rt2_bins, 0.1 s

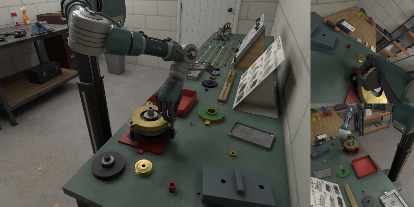R 504 -273 119, -1 1 -100, -16 -99 0, 8, tips 15 34 124, 24 58 125, 7 56 125, -10 40 66, -21 39 59. Base. Camera 713 -848 534, -37 78 -51, 91 42 -2

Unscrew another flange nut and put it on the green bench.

0 128 128 128 128 126 164 255 128 128 128 128 128 128 128 128 128 128 128 128 128 127 127 128 128 128
